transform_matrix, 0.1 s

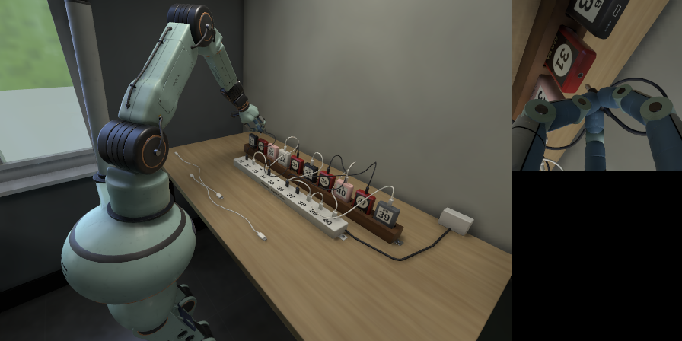R 595 295 165, 62 2 -78, 78 -1 62, 1, tips 0 -4 145, 9 3 146, -10 4 146. Base. Camera -100 -619 556, 53 71 -48, 81 -58 3
matrix: -0.006 0.784 0.620 0.595 1.000 -0.005 0.016 0.295 0.016 0.620 -0.784 0.165; gripper: 0.001; thumb: 0.000 -0.004 0.145; index: 0.009 0.003 0.146; middle: -0.010 0.004 0.146
base: 0.000 0.000 0.000

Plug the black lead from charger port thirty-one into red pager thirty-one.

matrix: -0.006 0.779 0.626 0.600 1.000 -0.005 0.017 0.295 0.017 0.626 -0.779 0.156; gripper: 0.003; thumb: 0.000 -0.001 0.143; index: -0.015 -0.001 0.131; middle: 0.014 -0.001 0.131
